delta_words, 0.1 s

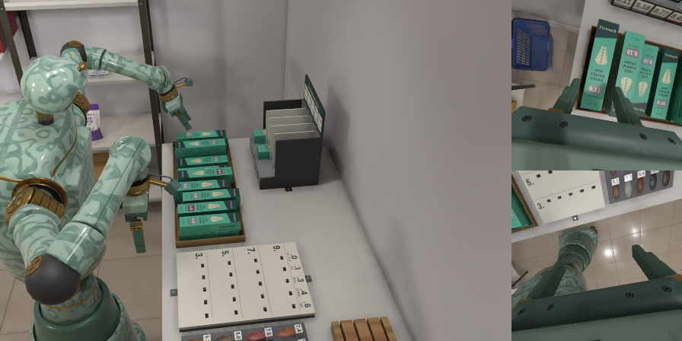R -254 834 894, 0 100 0, 13 0 -99, 110. L -245 1032 1689, 43 90 5, 13 -1 -99, 54. Base. Camera 1140, 1 60 80, 100 -1 0

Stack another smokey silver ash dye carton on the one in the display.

R right 0 L left 1 down 14 cw 1 tipleft 1 B500500500
